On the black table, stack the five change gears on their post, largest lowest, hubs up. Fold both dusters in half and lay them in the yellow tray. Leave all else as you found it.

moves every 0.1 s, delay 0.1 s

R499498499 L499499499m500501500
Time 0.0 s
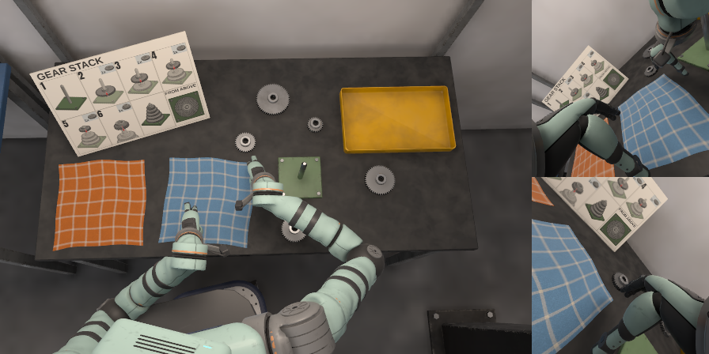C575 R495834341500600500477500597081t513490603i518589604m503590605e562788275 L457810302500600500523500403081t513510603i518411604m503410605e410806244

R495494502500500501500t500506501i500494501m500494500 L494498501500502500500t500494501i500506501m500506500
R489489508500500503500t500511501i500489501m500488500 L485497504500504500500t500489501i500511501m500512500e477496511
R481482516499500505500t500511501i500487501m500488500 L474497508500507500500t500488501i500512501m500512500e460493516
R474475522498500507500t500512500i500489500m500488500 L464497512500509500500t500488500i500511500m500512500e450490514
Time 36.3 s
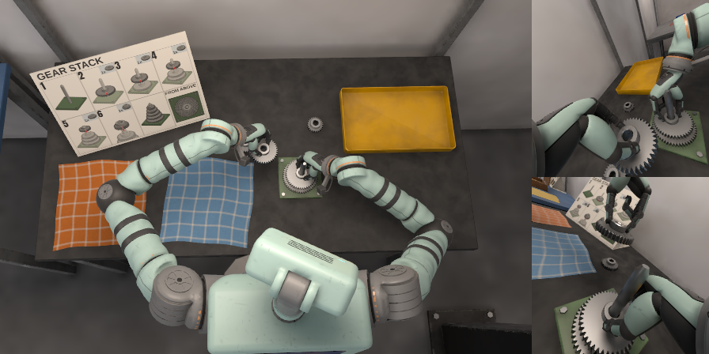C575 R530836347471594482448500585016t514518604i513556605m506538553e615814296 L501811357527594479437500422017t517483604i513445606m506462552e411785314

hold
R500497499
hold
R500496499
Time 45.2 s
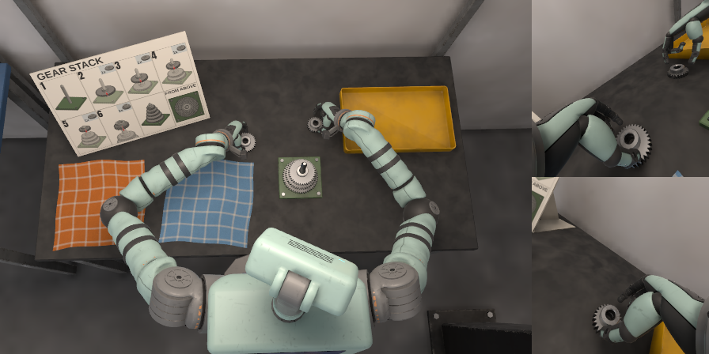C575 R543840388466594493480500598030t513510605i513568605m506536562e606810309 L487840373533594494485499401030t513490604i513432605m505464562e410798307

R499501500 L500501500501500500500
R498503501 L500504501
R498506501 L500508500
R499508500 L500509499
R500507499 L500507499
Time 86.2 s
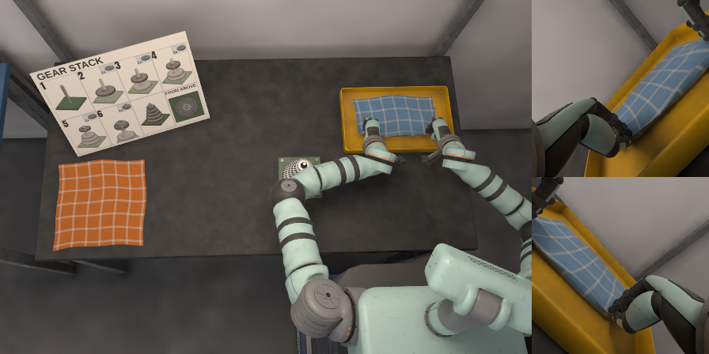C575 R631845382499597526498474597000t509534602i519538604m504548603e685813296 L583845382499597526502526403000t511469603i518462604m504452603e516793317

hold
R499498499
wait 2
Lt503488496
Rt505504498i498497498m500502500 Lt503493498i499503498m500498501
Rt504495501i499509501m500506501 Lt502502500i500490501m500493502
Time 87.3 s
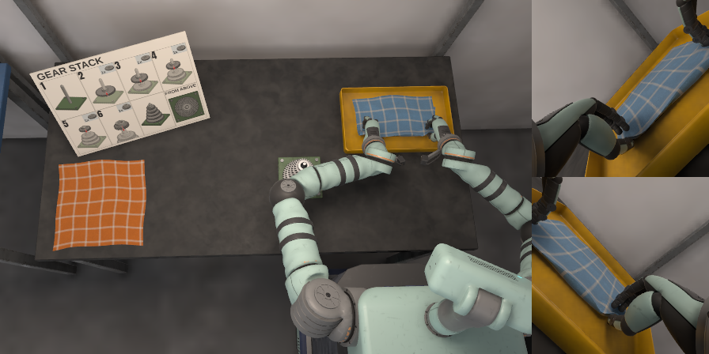C575 R631845383499597526498474597017t512525604i518552606m503556605e685813296 L582845381499597526502526403017t513475604i519447605m504444605e516793317

Ri500502500 Lm500499500
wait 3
L500498499
hold
R499497499 L499497499
R499496499 L499496499
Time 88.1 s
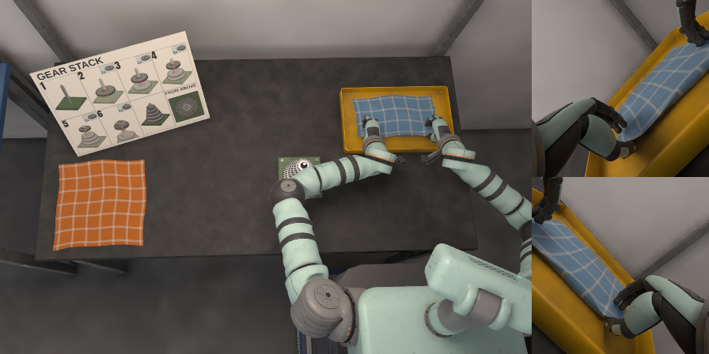C575 R631845383499597526498474597024t513521604i518558605m503558605e685813296 L582845381499597526502526403025t513479605i518442605m504442605e516793317

R499491498 L500491498
R500485498 L499485497
R500476497 L497476496499500500500
R499469496t500497500i500503500m500503500 L493470496498501500500t500502500i500498500m500497500
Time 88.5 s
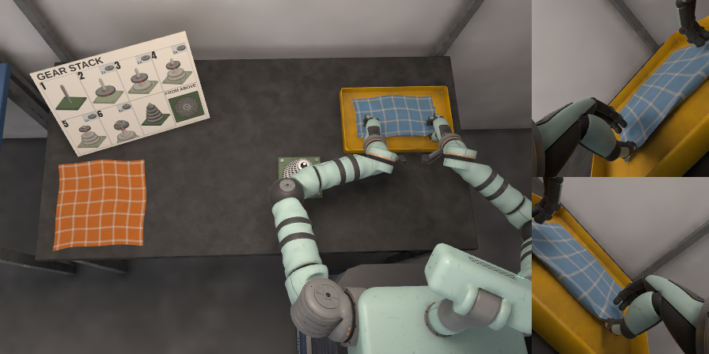C575 R631842382499597526498474597024t513521604i518558605m503558605e686812297 L582842381499597526502526404025t513479605i518442605m504442605e515792317

R499464496t500491500i500509500m500509500e504487509 L482469498495504500500t500508500i500492500m500492500e480478503
R499460496t500486500i500514500m500514500 L471471501491506500500t500513500i500487500m500487500e471472501
R499456497t500483500i500516500m500517500 L463475503488508500500t500517500i500483500m500484500
R499455499t500487500i500512500m500512500 L459481504487509500500m500488500
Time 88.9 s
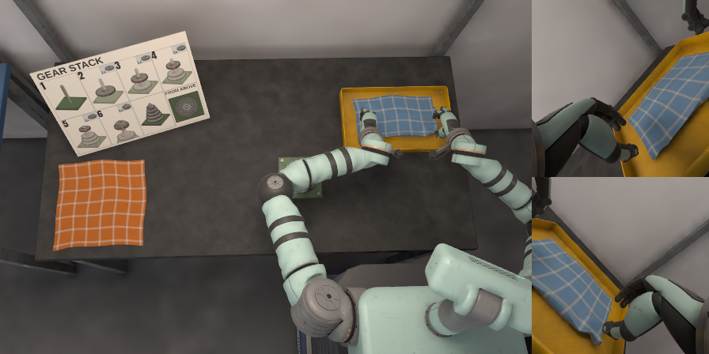C575 R631827381499597526498474597040t512514604i518566605m503566605e687807300 L575829380500598519496519402038t513486605i518435605m504435605e506784318

R499462499 L465485503489507500500m500493500
R499473499 L475489502492505500500m500497500
R500485499 L487493501496503501500
R500494499
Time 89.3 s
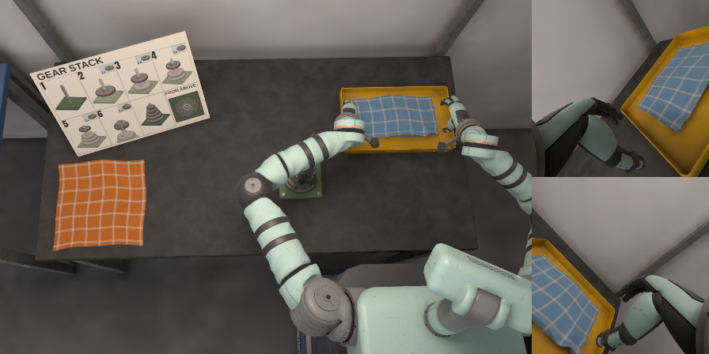C575 R630812381499597526498474597064t512501604i518577605m503577605e687802304 L561823381501600503486503401063t513498605i518423605m503423605e495776315

L500499499500500500500
hold
hold
hold
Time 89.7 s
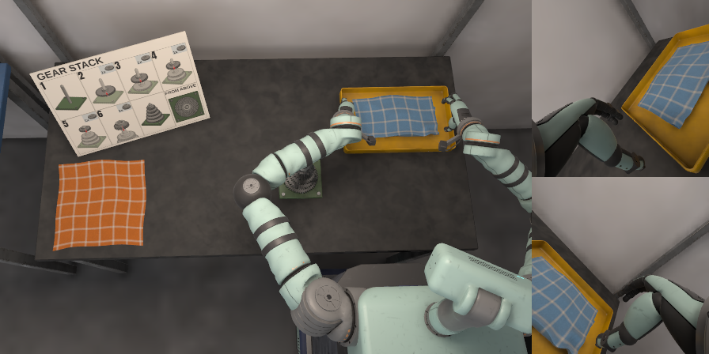C575 R630810381499597526498474597064t512501604i518578605m503578605e687801305 L560823382501600502485502401064t513499605i518423605m503423605e494775315

B500503501
B499509501
L499498499 B498515502
B497521504
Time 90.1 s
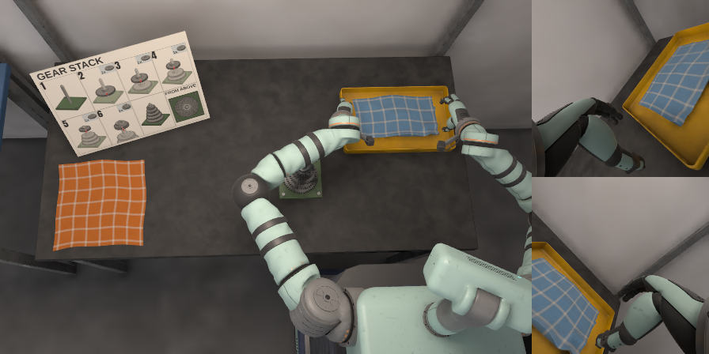C575 R628811381499597526498474597064t512501604i518578605m503578605e685801305 L558823381501600502485502401064t513499605i518423605m503423605e492775314

B496528505
B495534505
B495538506
B494543508
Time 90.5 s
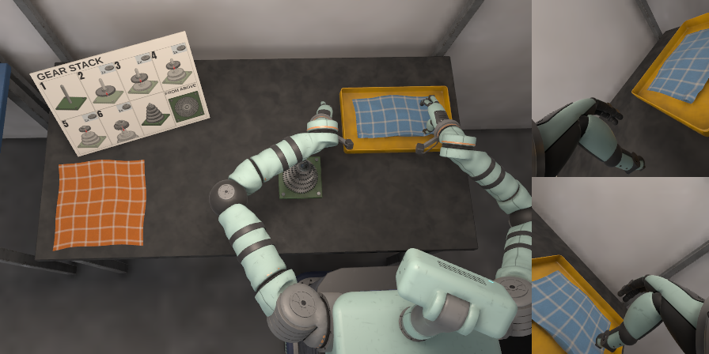C575 R612811379498597526496474597064t512501604i518578605m503578605e672801304 L542823378501600502486502401064t513499605i518423605m503423605e479775311

B493549508
B492553509
B492557510
B491561510
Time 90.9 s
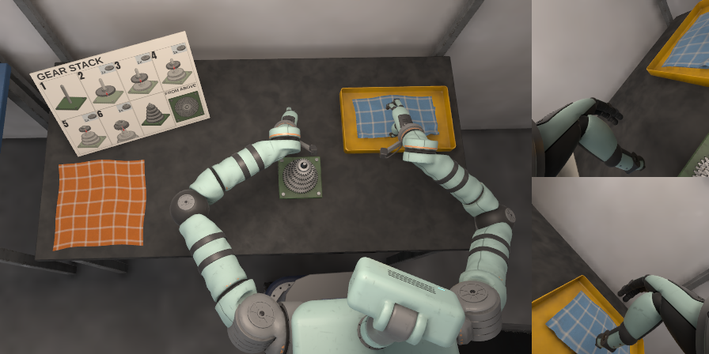C575 R587811376498597526494474596064t512501604i518578605m503578605e650801303 L516823374501600502489502401064t513499605i518423605m503423605e457775305

B491564510
B491567511
B490569512
B490570512
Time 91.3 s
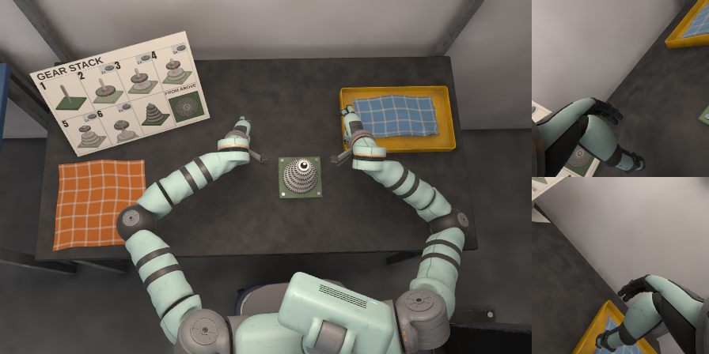C575 R554811371497597526491474596064t512501604i518578605m503578605e620801300 L483823366501600502492502400064t513499605i518423605m503423605e427775296

B490571512
B489572512
B489572512
B490571512
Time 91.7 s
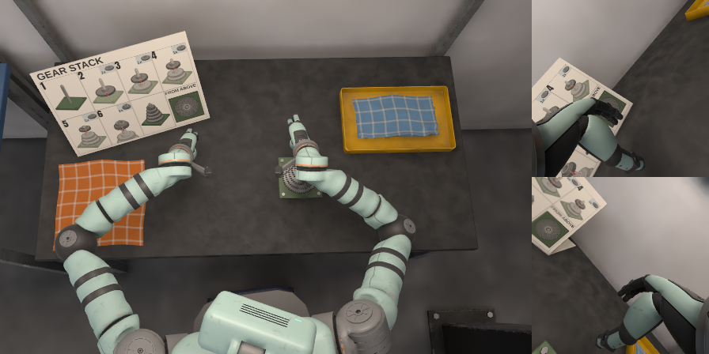C575 R517811364496597526487474596064t512501604i518578605m503578605e586801295 L447823357501600502496502400064t513499605i518423605m503423605e393775284

B490570512
B490569512
B490566512
B491563511
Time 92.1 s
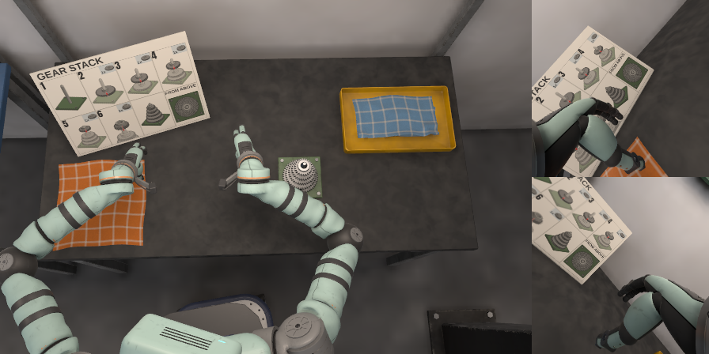C575 R482811356495597525484474595064t512501604i518578605m503578605e553801290 L412823346501600502500502400064t513499605i518423605m503423605e361775272

B492561510
B492557509
B492552509
B493548508
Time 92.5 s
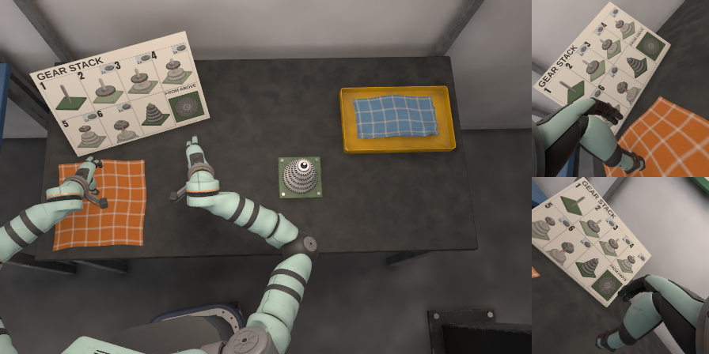C575 R452810348495597525481474595064t512501604i518578605m503578605e525801284 L382823336501600502503502400064t513499605i518423605m503423605e333775260

B494543507
B495538506
B496532506
B496527505
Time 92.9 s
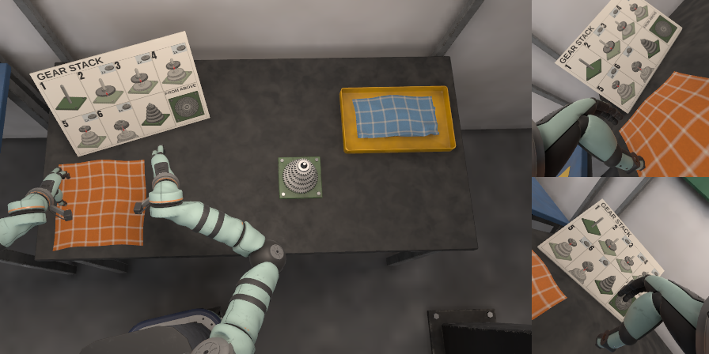C575 R431810342494597525479474594064t512501604i518578605m503578605e504801279 L362823328501600502505502400064t513499605i518423605m503423605e313775251

B497521503
B498514502
B499508502
hold
